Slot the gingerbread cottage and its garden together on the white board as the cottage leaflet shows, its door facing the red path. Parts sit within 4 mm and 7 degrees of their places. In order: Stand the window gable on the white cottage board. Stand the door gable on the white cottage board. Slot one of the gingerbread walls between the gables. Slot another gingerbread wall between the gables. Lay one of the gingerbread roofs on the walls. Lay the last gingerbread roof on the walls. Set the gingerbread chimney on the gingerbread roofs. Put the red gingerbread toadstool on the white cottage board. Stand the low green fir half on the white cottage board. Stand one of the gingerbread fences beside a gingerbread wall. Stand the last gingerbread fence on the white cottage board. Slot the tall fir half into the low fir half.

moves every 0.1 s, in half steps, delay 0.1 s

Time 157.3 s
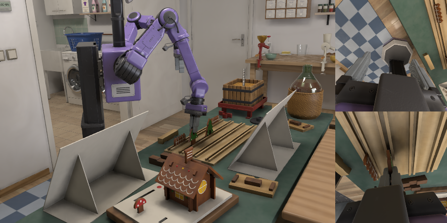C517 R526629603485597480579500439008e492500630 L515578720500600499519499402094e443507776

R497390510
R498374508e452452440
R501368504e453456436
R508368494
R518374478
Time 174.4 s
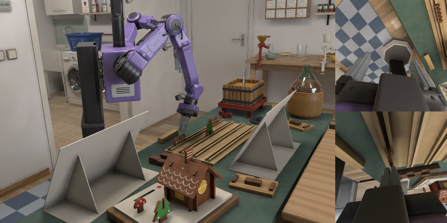C517 R512632613468584457579500439004e498506631 L515578720500600499519499402094e443507776

R498500508
hold
hold
R498500506500500500505
hold
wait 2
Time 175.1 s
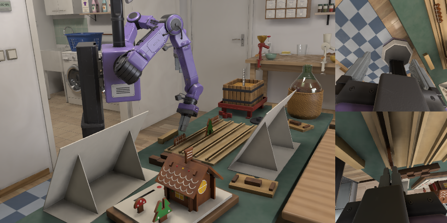C517 R512633613468584457579499439008e497506631 L515578720500600499519499402094e443507776

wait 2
R499500508502500501503
R499500508502500501503
R498500508502500501496
R498500506
hold
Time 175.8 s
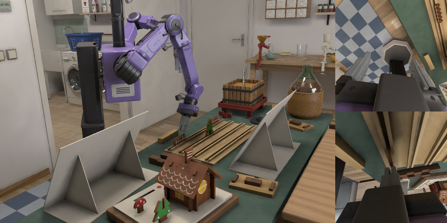C517 R512633613468585458579500439004e498506631 L515578720500600499519499402094e443507776

hold
hold
hold
R498500506500500500513
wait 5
R496510501
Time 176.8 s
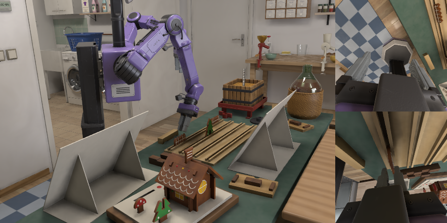C517 R513633613467585458579500439017e498506631 L515578720500600499519499402094e443507776

R493520496501498498500
R490530491
R489532490
R489530490
R488524492
